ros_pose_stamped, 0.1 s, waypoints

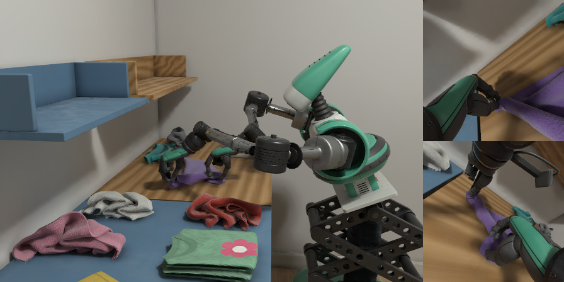R 540 75 33, 21 -5 -98, 95 -22 21, 31, tips 15 24 125, 23 69 126, 6 70 125, -10 40 66, -22 39 60. L 694 169 44, 14 0 -99, -99 0 -14, 0, tips 14 -39 125, 25 -51 126, 6 -53 126, -10 -43 56, -22 -42 51. Base. Camera 339 1505 511, 15 -96 -23, -99 -15 0
right_pose: {position: {x: 0.5402, y: 0.0753, z: 0.0333}, orientation: {x: 0.779, y: 0.618, z: 0.067, w: 0.083}}
right_gripper: {position: 0.0313}
right_thumb: {thumb_x: 0.0149, thumb_y: 0.0236, thumb_z: 0.1246}
right_index: {index_x: 0.0234, index_y: 0.0695, index_z: 0.1256}
right_middle: {middle_x: 0.0058, middle_y: 0.0702, middle_z: 0.1254}
right_ring: {ring_x: -0.0097, ring_y: 0.0402, ring_z: 0.0662}
right_little: {little_x: -0.0216, little_y: 0.0392, little_z: 0.0600}
left_pose: {position: {x: 0.6943, y: 0.1693, z: 0.0442}, orientation: {x: -0.706, y: 0.704, z: -0.048, w: 0.048}}
left_gripper: {position: 0.0000}
left_thumb: {thumb_x: 0.0136, thumb_y: -0.0392, thumb_z: 0.1252}
left_index: {index_x: 0.0247, index_y: -0.0515, index_z: 0.1258}
left_middle: {middle_x: 0.0065, middle_y: -0.0533, middle_z: 0.1260}
left_ring: {ring_x: -0.0100, ring_y: -0.0434, ring_z: 0.0558}
left_little: {little_x: -0.0218, little_y: -0.0416, little_z: 0.0511}
base: {forward: 0.0000, left: 0.0000, turn_left: 0.000}

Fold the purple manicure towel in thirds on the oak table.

right_pose: {position: {x: 0.5452, y: 0.0757, z: 0.0181}, orientation: {x: 0.778, y: 0.623, z: 0.048, w: 0.058}}
right_gripper: {position: 0.0317}
right_thumb: {thumb_x: 0.0146, thumb_y: 0.0231, thumb_z: 0.1245}
right_index: {index_x: 0.0235, index_y: 0.0697, index_z: 0.1257}
right_middle: {middle_x: 0.0058, middle_y: 0.0704, middle_z: 0.1254}
right_ring: {ring_x: -0.0105, ring_y: 0.0403, ring_z: 0.0658}
right_little: {little_x: -0.0214, little_y: 0.0390, little_z: 0.0591}
left_pose: {position: {x: 0.6939, y: 0.1691, z: 0.0444}, orientation: {x: -0.707, y: 0.704, z: -0.050, w: 0.050}}
left_thumb: {thumb_x: 0.0193, thumb_y: -0.0771, thumb_z: 0.1055}
left_index: {index_x: 0.0186, index_y: -0.0331, index_z: 0.1170}
left_middle: {middle_x: 0.0043, middle_y: -0.0354, middle_z: 0.1157}
left_ring: {ring_x: -0.0101, ring_y: -0.0437, ring_z: 0.0555}
left_little: {little_x: -0.0214, little_y: -0.0416, little_z: 0.0512}
base: {forward: -0.0004, left: 0.0000, turn_left: 0.000}
